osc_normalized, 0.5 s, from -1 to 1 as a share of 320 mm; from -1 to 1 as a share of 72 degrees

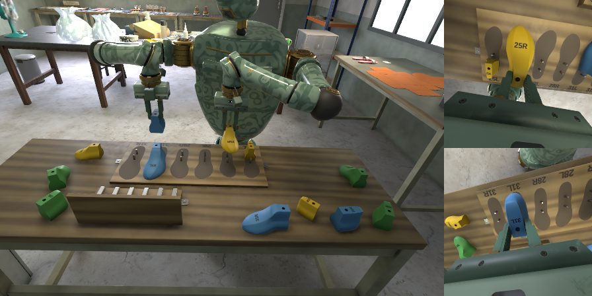R 403 -243 183, 0 0 -100, -25 97 0, 29. L 375 27 169, 0 1 -100, 15 -99 0, 25. Base. Camera 1104 154 590, -80 -17 -57, -23 97 5

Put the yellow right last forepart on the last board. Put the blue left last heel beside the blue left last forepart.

[0.000, 0.001, -0.198, 0.000, 0.000, 0.002, 0.66, -0.002, 0.002, -0.195, -0.005, -0.002, -0.001, 1.00, 0.000, 0.000, 0.000]
